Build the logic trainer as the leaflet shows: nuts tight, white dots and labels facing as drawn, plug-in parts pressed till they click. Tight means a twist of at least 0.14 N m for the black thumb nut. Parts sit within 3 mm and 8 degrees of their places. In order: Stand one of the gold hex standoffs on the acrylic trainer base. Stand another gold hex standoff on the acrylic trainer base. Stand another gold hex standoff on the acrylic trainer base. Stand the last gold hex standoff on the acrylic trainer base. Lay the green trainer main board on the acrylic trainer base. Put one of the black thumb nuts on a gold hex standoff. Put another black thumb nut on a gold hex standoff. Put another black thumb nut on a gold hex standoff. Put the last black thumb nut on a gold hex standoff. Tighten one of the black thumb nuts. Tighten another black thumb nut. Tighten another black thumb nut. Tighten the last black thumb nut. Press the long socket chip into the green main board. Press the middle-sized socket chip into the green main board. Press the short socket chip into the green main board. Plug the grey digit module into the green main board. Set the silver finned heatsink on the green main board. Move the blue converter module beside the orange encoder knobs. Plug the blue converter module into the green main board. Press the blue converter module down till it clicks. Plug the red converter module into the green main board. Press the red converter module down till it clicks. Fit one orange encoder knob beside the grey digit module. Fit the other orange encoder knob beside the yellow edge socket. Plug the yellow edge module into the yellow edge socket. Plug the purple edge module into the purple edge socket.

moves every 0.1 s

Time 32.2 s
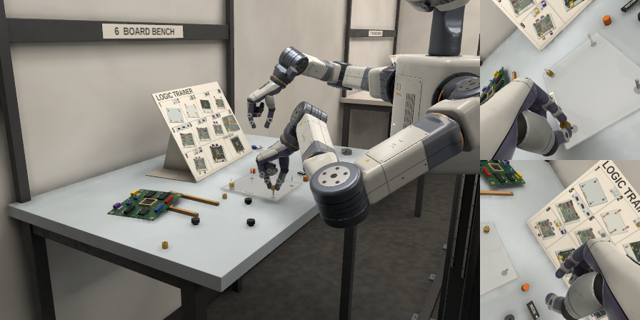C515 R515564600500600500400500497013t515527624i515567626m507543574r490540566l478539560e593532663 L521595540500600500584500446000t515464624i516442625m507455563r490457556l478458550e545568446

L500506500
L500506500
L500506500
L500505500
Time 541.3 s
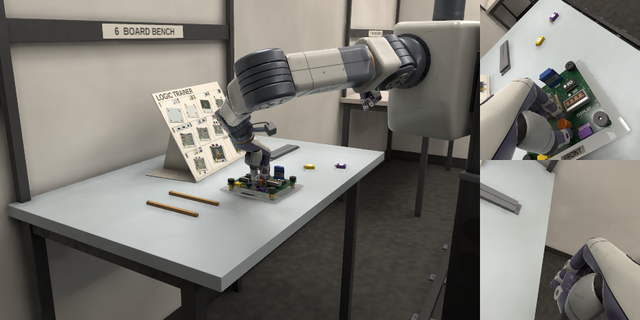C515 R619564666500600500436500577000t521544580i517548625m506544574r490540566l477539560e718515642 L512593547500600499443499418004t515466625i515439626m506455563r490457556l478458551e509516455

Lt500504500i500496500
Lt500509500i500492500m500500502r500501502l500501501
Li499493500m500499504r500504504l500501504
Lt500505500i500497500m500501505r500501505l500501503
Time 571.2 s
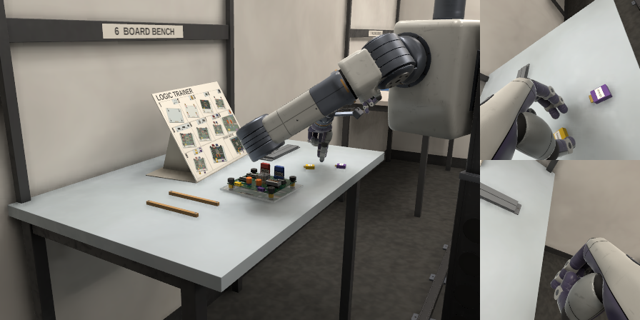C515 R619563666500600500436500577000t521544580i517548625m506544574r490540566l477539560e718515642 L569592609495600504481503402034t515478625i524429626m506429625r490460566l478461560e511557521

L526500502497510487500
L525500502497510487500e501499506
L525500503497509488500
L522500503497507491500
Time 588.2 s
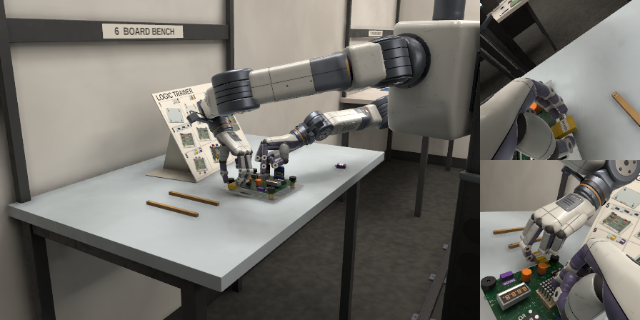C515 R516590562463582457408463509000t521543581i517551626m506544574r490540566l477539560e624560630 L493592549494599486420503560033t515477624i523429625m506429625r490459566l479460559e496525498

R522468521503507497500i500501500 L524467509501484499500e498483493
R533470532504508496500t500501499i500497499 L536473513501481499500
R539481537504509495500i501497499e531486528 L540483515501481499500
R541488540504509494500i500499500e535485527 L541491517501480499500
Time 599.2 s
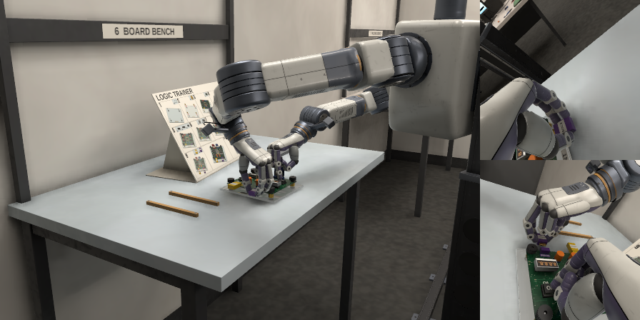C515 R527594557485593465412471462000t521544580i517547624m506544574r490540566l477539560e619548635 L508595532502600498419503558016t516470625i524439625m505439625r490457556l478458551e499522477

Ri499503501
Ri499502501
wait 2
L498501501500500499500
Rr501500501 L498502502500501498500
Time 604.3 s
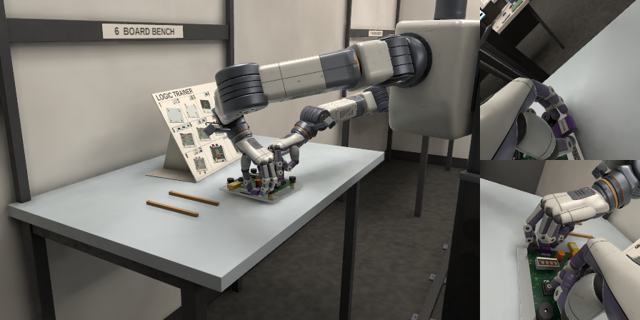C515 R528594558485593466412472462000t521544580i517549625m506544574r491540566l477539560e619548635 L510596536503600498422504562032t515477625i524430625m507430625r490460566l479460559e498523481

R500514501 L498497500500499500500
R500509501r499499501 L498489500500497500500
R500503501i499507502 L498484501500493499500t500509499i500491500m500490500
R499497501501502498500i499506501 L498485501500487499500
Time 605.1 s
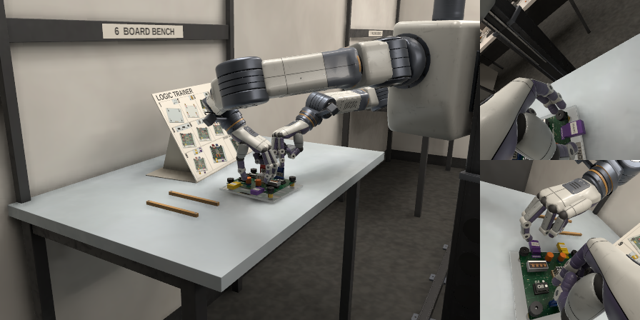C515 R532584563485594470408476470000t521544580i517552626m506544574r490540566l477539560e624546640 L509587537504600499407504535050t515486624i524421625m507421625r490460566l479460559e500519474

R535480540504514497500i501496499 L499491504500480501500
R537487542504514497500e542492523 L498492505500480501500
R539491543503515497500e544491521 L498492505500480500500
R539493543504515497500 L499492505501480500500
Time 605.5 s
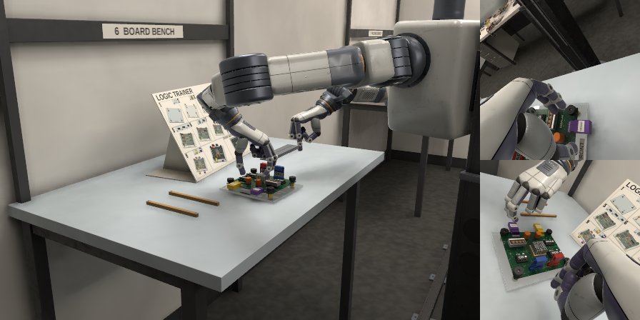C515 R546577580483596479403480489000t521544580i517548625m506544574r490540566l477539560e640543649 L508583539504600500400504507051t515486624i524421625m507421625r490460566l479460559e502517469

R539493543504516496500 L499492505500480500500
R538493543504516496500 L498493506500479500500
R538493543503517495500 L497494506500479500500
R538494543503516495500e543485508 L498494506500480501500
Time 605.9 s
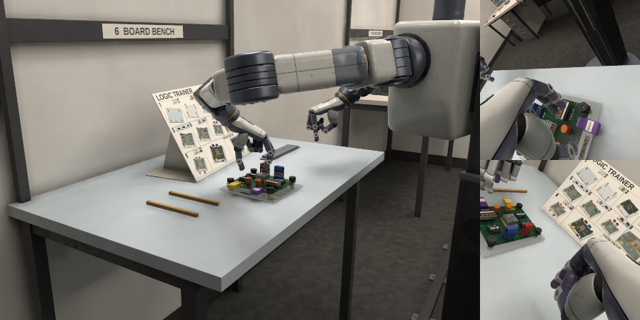C515 R562574598483598487402484511000t521544580i518548625m506544574r490540566l477539560e659540654 L508580541503600501403503478051t515486624i524421625m507421625r490460566l479460559e504516464

R538493543503516495500e544481507 L498494506500481501500
R539493543503517495500 L498494507500480500500
R539493543503517495500 L498494507500480500500
R538493543502517495500 L498494506500480500500
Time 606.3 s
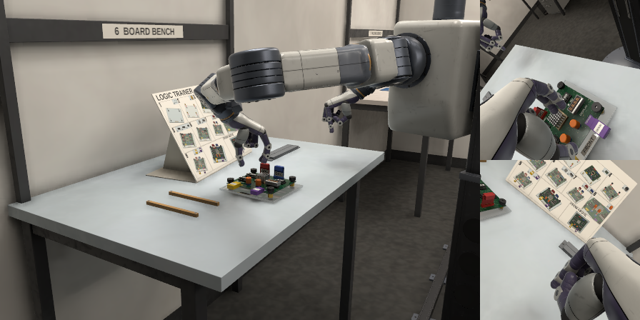C515 R578571616487599495406489533000t521544580i518548625m506544574r490540566l477539560e677533656 L507577544503600501412503452051t515486624i524421625m507421625r490460566l479460559e506514460

R538493544502517495500 L498494506500480500500
R538493543502516495500 L498495507500480500500
R538493543502515495500e541478491 L498495507500480501500
R538492544501515495500 L498495507500480501500
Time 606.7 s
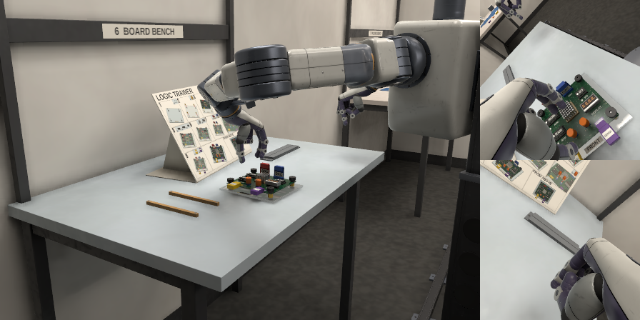C515 R593568634493600500416494553000t521544580i518548625m506544574r490540566l477539560e695526654 L506575547502600501429502429051t515486624i524421625m507421625r490460566l479460559e509512455

R538492544500515495500 L498495507500479500500
R537492544500515495500 L498495507500480500500
R536493543501514496500 L498495507500480500500
R536493541501513496500 L497495508500480501500
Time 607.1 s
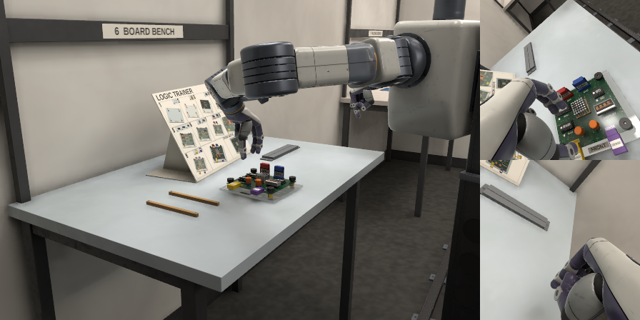C515 R608565652499600501428498570000t521544580i518548625m506544574r490540566l477539560e709519648 L505573550501600501453502412051t515486624i524421625m507421625r490460566l479460559e511511452

R532494536500510497500 L497496508500480500500
R525495529500507498500 L498496508500480500500
R516497519 L498496508500480500500
R507499509500502499500 L498496508500480500500
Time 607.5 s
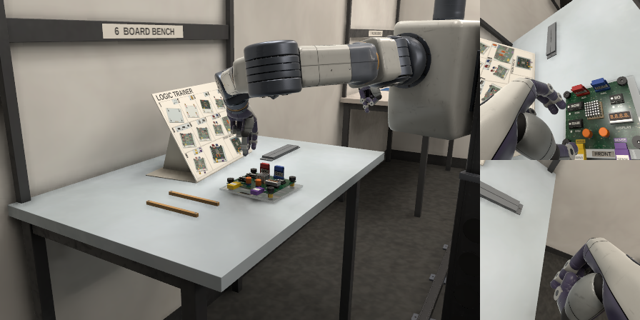C515 R619563664502600501436501577000t521544580i518548625m506544574r490540566l477539560e718516643 L504571553501600501479501402051t515486624i524421625m507421625r490460566l479460559e513510450

L497496508500480500500
L497496508500480500500
L497495509500479500500
L498495509499479500500
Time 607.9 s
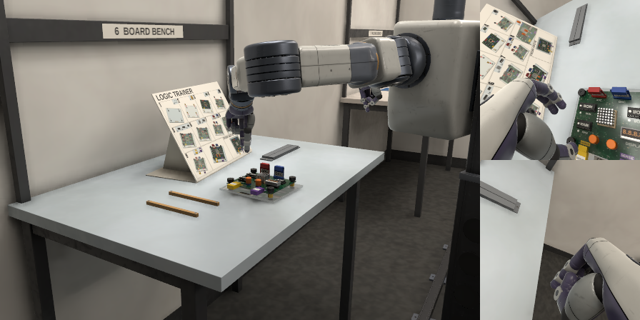C515 R619562665503600501437501577000t521544580i518548625m506544574r490540566l477539560e718516643 L503569556500600501508501400051t515486624i524421625m507421625r490460566l479460559e513510451

L498495509499480500500
R500500500 L497495509500480500500
L497495509500479500500
L497495510500479500500
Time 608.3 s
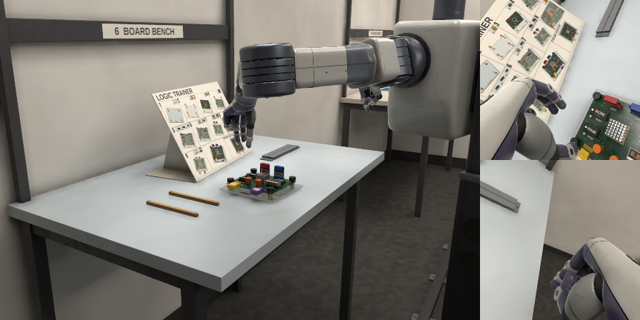C515 R619562665503600501437501577000t521544580i518548625m506544574r490540566l477539560e718516643 L502567560500600501536501407051t515486624i524421625m507421625r490460566l479460559e510512454

L497495510499480500500
L497495510499481500500
L497495511500484500500
L497494512500489500500e490501517
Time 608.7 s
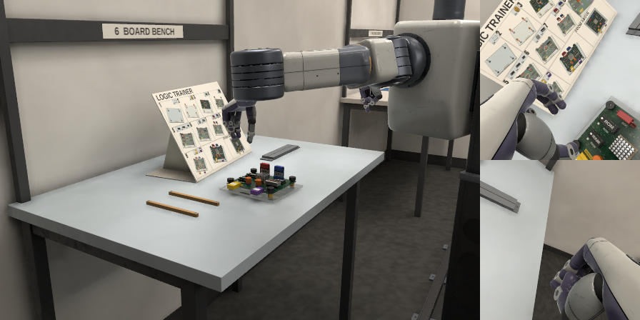C515 R619562665503600501437501577000t521544580i518548625m506544574r490540566l477539560e718516643 L500565564500600501559500419051t515486624i524421625m507421625r490460566l479460559e506514461

L497495509500493500500e492497514
Le497498507
hold
hold
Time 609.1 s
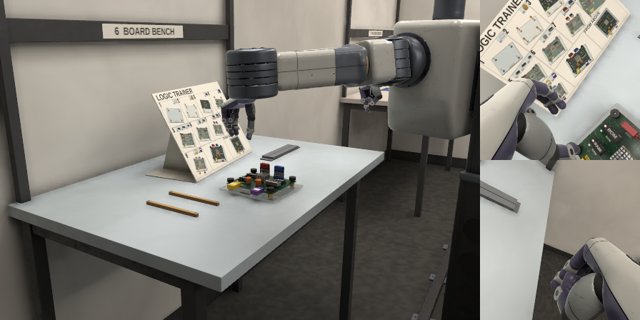C515 R619562665503600501437501577000t521544580i518548625m506544574r490540566l477539560e718516643 L499564566500600500564500423051t515486624i524421625m507421625r490460566l479460559e504513464

L500500500
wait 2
L501500500
L502499500
hold
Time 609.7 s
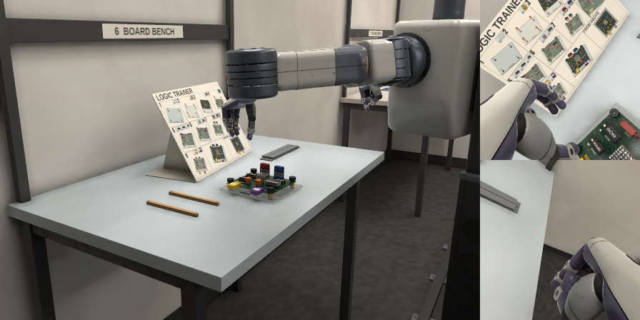C515 R619562665503600501437501577000t521544580i518548625m506544574r490540566l477539560e718515643 L500564566500600501564500423051t515486624i524421625m507421625r490460566l479460559e504513464

hold
hold
hold
hold
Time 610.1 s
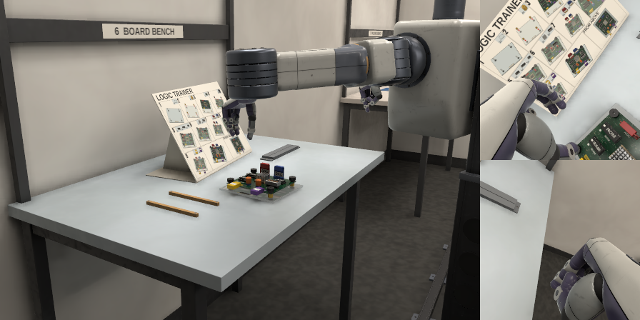C515 R619562665503600501437501577000t521544580i518548625m506544574r490540566l477539560e718515643 L500564567500600501564500423051t515486624i524421625m507421625r490460566l479460559e504513464

hold
hold
hold
hold
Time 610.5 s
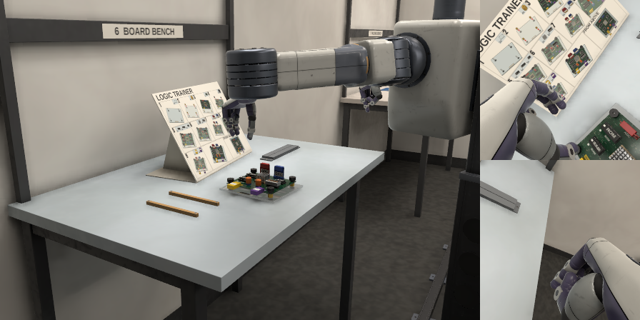C515 R619562665503600501437501577000t521544580i518548625m506544574r490540566l477539560e718515643 L500564567500600501564500423051t515486624i524421625m507421625r490460566l479460559e504513464

done
